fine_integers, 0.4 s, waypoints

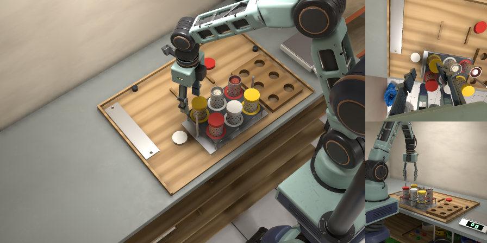R 477 163 183, 0 0 -100, 40 -92 0, 65. Base. Camera -191 656 1286, 46 -32 -83, -62 -78 -5
47651,16327,18270,30717,6467,-43,6517,0,0,0

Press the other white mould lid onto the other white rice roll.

47402,20342,16220,29311,11155,-61,6517,-12,6,0
